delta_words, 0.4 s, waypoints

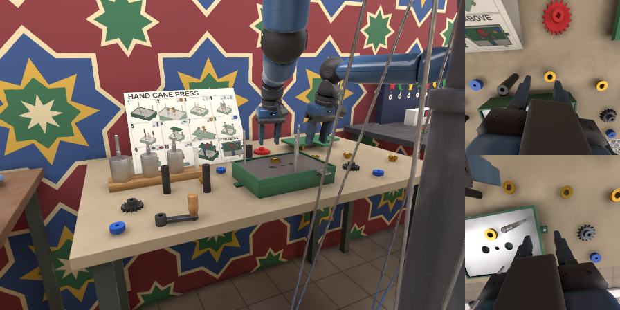R 269 226 907, -10 97 21, 92 1 40, 46. L 126 249 998, -3 99 16, 99 0 14, 47. Base. Camera 337, -1 29 96, 100 2 0

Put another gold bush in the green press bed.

R right 33 down 9 away 80 tipaway 6 tipleft 3 L right 21 down 31 away 4 tipaway 0 B500500500
